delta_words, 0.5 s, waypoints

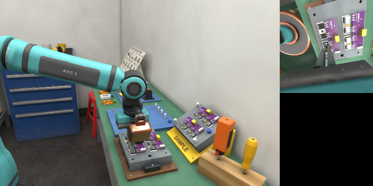R -17 423 601, 0 100 1, 95 0 30, 8. Base. Camera 497, 1 36 93, 100 -3 0

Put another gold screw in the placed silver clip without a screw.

R down 7 near 1 tipaway 0 close 3 B500500500
